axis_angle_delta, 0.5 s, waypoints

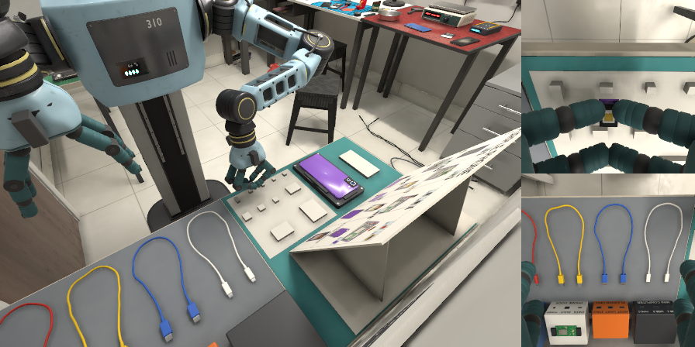R 463 -199 1046, 0 0 -100, 0 100 0, 112, tips 19 -66 131, 19 66 131, -19 66 131, -19 -66 131. L 423 96 795, 23 -1 -97, 1 100 0, 4, tips 19 10 109, 19 -10 109, -19 -5 108, -19 7 107. Base. Camera 809 -123 1297, -59 37 -71, 56 83 -3

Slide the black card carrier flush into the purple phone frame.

right position: 0.0 0.0 0.0; rotation: -0.76 -0.65 -0.02 0.1
left position: -1.0 13.8 0.6; rotation: 0.32 -0.94 0.07 1.0; gripper: 0.0; thumb: 0.0 -0.4 -0.3; index: 0.0 0.8 -0.6; middle: 0.0 0.5 -0.4; ring: 0.0 -0.4 -0.3
base: 0.0 0.0 0.0
